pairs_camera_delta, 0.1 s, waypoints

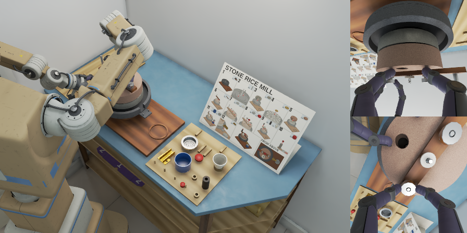R -188 -139 1435, 4 63 78, 20 -77 61, 24, tips 0 -21 145, 0 20 146. L -298 -128 1453, 70 5 72, -52 -65 55, 50, tips 0 34 146, 0 -33 147. Base. Camera 1229, 0 -64 -77

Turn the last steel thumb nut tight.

R: position x=+0 y=+0 z=+0 rotation rx=-1.0 ry=-11.7 rz=-14.1 grip=+5 thumb thumb_x=+0 thumb_y=-3 thumb_z=+0 index index_x=+0 index_y=+1 index_z=+0 | L: position x=+0 y=+1 z=+1 rotation rx=-0.4 ry=-0.5 rz=+0.7 grip=+2 thumb thumb_x=+0 thumb_y=-1 thumb_z=+0 index index_x=+0 index_y=-1 index_z=+1 | base forward=+0 left=+0 turn_left=+0.0
